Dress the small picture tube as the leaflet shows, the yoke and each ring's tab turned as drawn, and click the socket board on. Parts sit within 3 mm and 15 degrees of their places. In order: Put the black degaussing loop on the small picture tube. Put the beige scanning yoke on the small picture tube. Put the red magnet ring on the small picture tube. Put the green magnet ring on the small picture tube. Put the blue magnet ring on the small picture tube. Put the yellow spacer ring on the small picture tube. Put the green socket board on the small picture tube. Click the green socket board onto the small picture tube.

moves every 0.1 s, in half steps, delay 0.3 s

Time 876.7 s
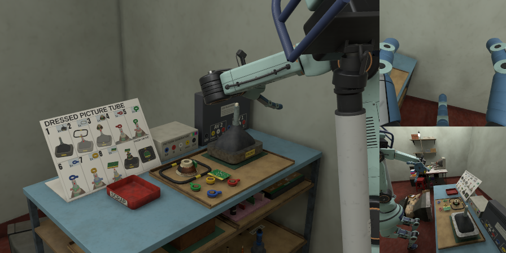C519 R562562546576508565564509424142t500418647i571541647m429541647e590532472

hold
R500496500
R500482500e501484498
R500466500e501466498
R500456500e501458498
R500452500e502460499
R500452500e502460499
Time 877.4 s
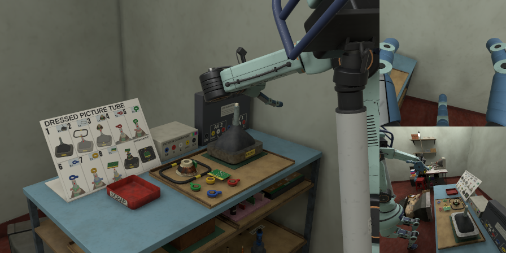C519 R562559546576508565564510424142t500418647i571541647m429541647e591531472

R500454500e501458498
R499458502e498458499
R499460502e498458499
R500460500e498458499
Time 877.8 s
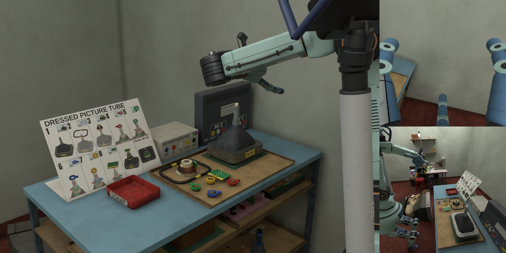C519 R562548546576508565564510424142t500418647i571541647m429541647e591522471

R500466500e498456501
R500484500e495464503
hold
hold
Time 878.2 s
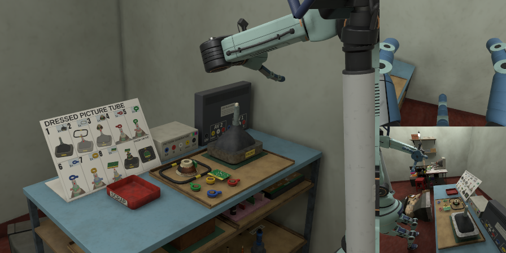C519 R562539546576508565564510424142t500418647i571541647m429541647e591512471

hold
hold
hold
B501499500
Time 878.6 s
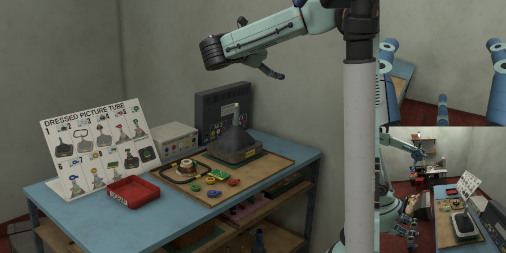C519 R562539546576508565564509424142t500418647i571541647m429541647e590508471

B503495500
B506489500
B509483500
B511478500
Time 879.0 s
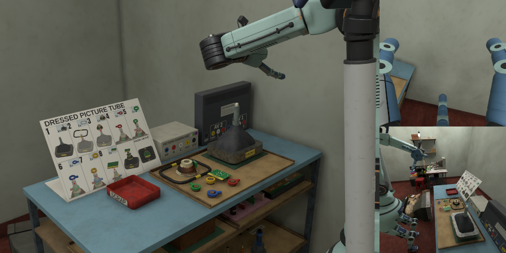C519 R562538546576508565564509424142t500418647i571541647m429541647e590508471

B513474500
B516471500
B518468500
B518466500
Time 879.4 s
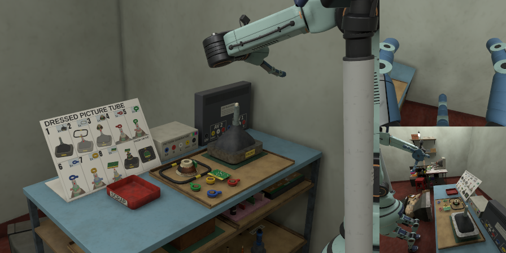C519 R565538554576508565564509424142t500418647i571541647m429541647e593508478

B519464500
B519464499
B519465499
B518466500
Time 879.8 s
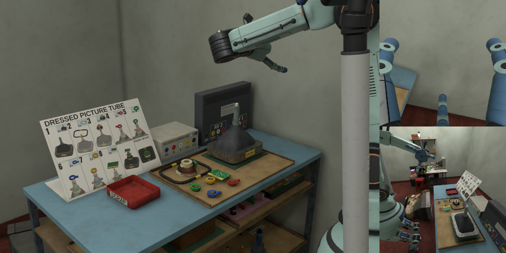C519 R570538570576508565564509424142t500418647i571541647m429541647e597508493

B517469500
B515472500
B513476500
B510481500
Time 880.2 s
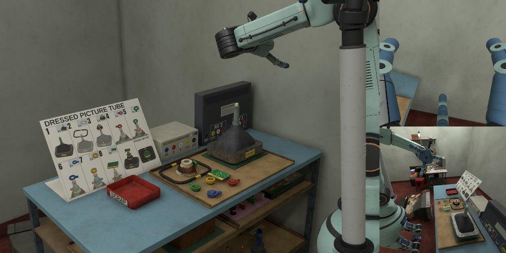C519 R576538587576508565564509424142t500418647i571541647m429541647e603508510

B507486500
B504492500
hold
hold
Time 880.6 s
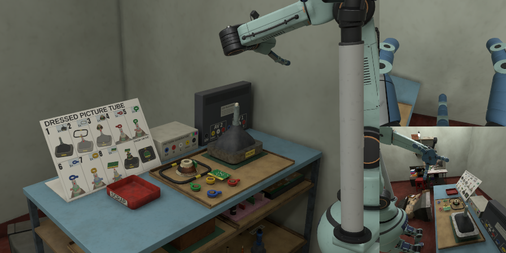C519 R579538597576508565564509424142t500418647i571541647m429541647e607508521

hold
hold
hold
hold
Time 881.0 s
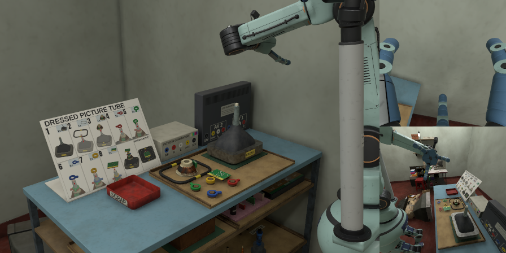C519 R579538598576508565564509424142t500418647i571541647m429541647e608508524

hold
hold
hold
hold
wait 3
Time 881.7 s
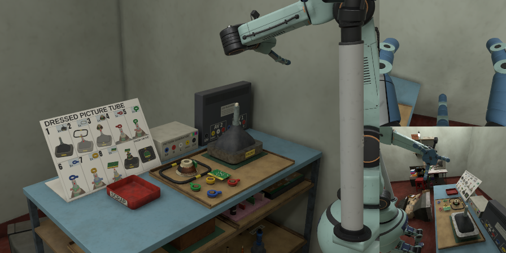C519 R580538598576508565564509424142t500418647i571541647m429541647e608508524

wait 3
R486518498500500506500t500507500i494497500m506497500
R470536496497498516500t500512500i490494500m510494500
R462542495495496532500t500511500i490494500m510494500
R464542494495494546500t500509499i491495499m509495499
R473538494495494555500t500506500i491495500m509495500
R476532495494496557500t500505500i490495500m510495500
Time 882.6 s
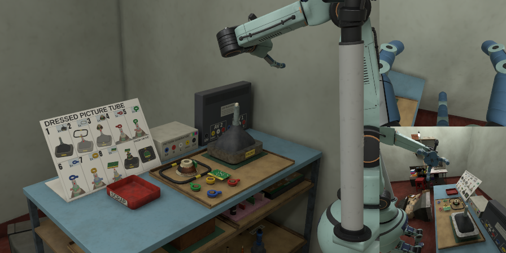C519 R575543598574515565564514424128t500428647i563536647m437536647e605508524

R478526498494498558500t500505500i490494500m510494500
R480526498493498560500t500507500i490494500m510494500
R482524497493500560500t500508500i490494500m510494500
R482524497494504558500t500508500i490494498m510494498
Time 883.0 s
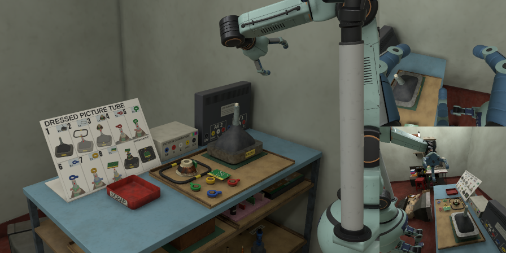C519 R569552597560545567556536426105t500436647i551530647m449530647e609508523

R482526497493508560500t500508500i490494494m510494494
R480526496491508560500t500509500i490494490m510494490
R482526497491508560500t500508500i489494488m511494488
R482528497491510560500t500512494i490494492m510494492
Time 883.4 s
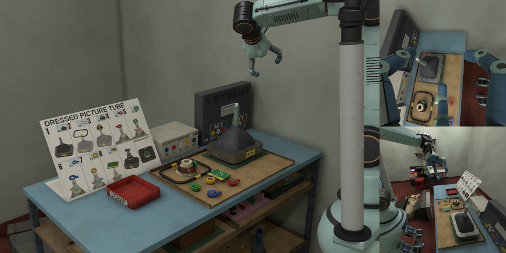C519 R564558596535569564534554423080t500446647i539522646m461522646e618506519

R482528499490512557500t500512490i491495496m509495496
R480530498488514557500t500512488i493496499m507496499
R480532496486514556500t500511491
R478534496483516558500t500509496
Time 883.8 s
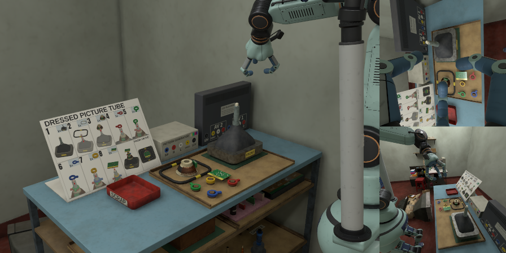C519 R558565596505582558502558418050t500459643i525515633m475515634e626505513

R476536497482518555500t500507499
R472540496481522553500t500505500
R468546495478528548500t500495501i496498497m504498497
R466550496478534541500t500502500i500500499m500500499
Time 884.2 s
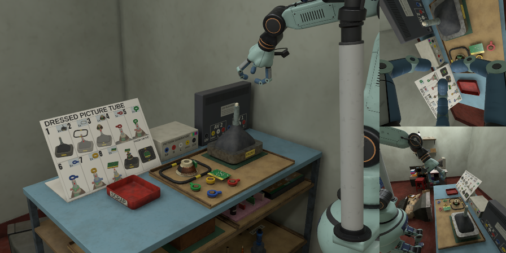C519 R553572595476583550470543415032t500473633i520512633m480511633e631506506

R462552495475536535500t500503499i501500500m499501500
R460554493473538530500t500504499
R460554493473540528500i501501501
R460554493474540526500
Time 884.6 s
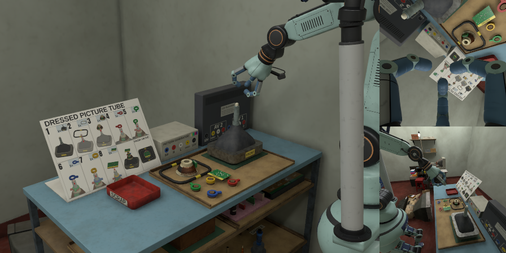C519 R545582594458579545441514421029t500474634i518511631m482511631e629506506

R460554495472542525500
R460556495472542525500
R462554493473540521500
R462554493472542517500
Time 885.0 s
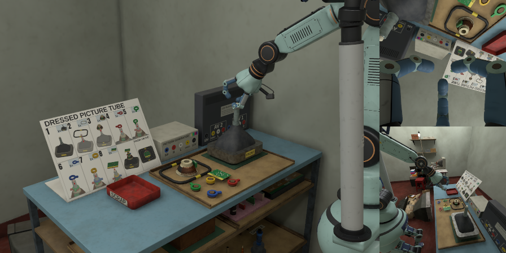C519 R536594593455579542419485443030t500477633i520512632m480512632e623505513

R462552495473544509500
R462548495473544500500
R464548496473544494500
R466546496471544492500
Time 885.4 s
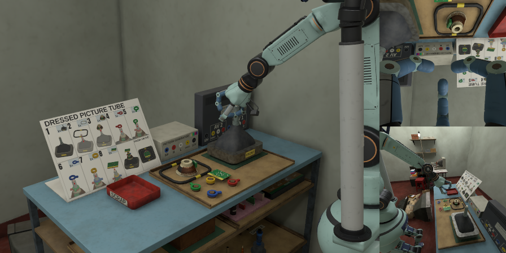C519 R528606592457581540410464476030t500477633i520512632m480512632e613507522

R466546496471544492500
R466546496474544490500
R466546496474544490500
R466548496471544492500
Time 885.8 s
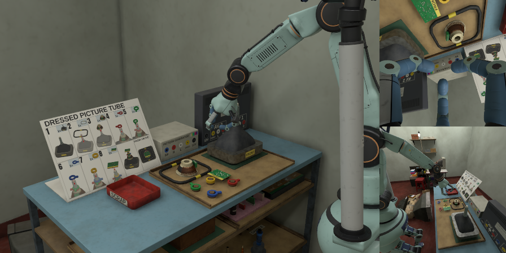C519 R520616591472590533407466514030t500477633i520512632m480512632e600511530

R463552498471544492500
R461556497472542490500
R456566495472538488500
R453572497476532489500
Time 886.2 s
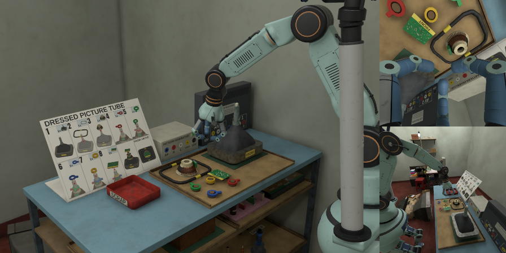C519 R513627590488597520416480550030t500477633i520512632m480512632e585519538

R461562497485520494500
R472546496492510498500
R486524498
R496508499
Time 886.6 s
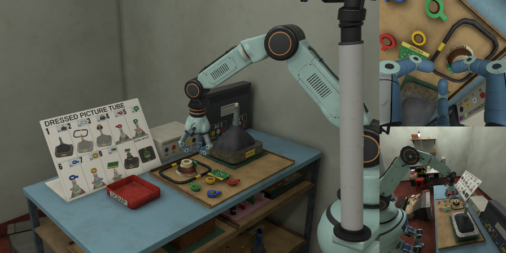C519 R504642589500600502432498573030t500477633i520512632m480512632e569533548

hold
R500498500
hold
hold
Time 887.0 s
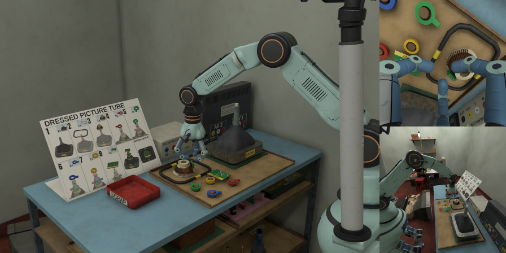C519 R501646588500600500434500575030t500477633i520512632m480512632e565539550

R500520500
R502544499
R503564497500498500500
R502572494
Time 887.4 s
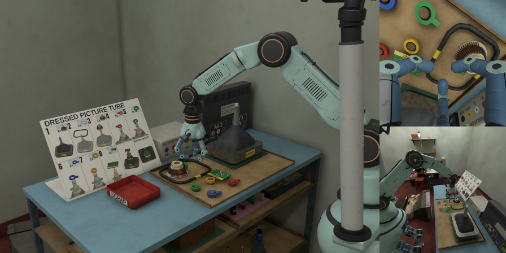C519 R501647588500600500434500575030t500477633i520512632m480512632e565539550

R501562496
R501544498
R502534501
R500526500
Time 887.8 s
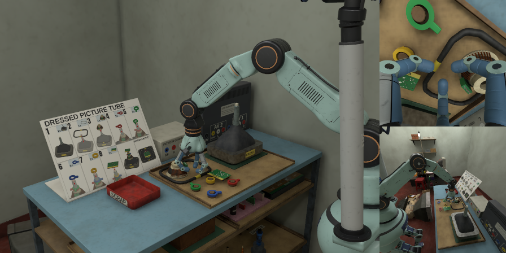C519 R501660587500600500433500574030t500477633i520512632m480512632e561544552

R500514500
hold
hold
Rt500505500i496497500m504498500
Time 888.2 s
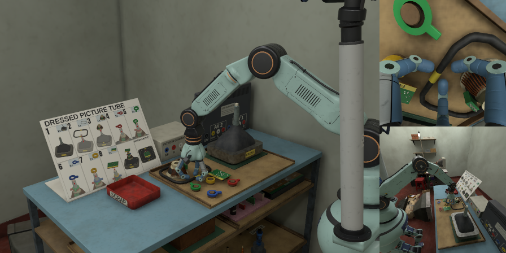C519 R502667587500600500433500574030t500477633i520512632m480512632e559549554

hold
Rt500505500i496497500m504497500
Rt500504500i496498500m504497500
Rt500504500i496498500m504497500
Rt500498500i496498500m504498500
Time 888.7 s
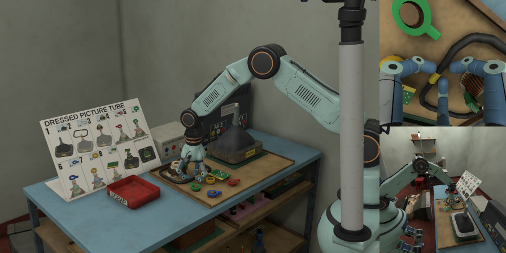C519 R502667587500600500433500574022t500481633i516509633m483510632e559549554

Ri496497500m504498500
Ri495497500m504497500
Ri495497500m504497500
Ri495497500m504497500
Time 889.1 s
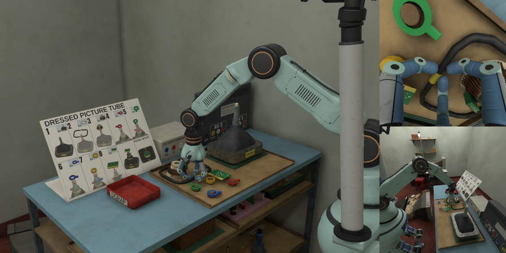C519 R502667587500600500433500574015t500482633i512508633m487508633e559549554

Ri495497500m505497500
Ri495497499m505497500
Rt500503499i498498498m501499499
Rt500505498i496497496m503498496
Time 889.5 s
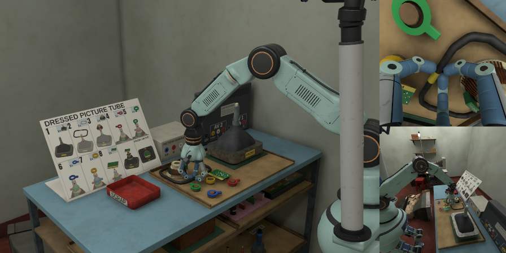C519 R502667588500600500433500574010t500480633i508505634m492505633e559549554

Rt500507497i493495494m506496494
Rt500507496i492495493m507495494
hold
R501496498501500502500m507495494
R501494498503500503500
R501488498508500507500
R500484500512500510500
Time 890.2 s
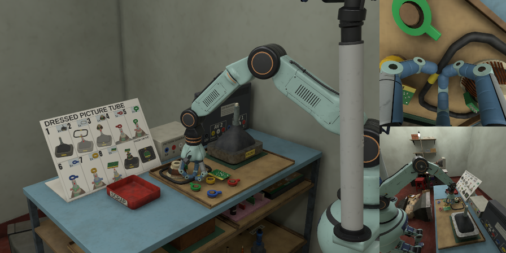C519 R502667587500600500433500574006t500482632i506504633m493505633e558549554

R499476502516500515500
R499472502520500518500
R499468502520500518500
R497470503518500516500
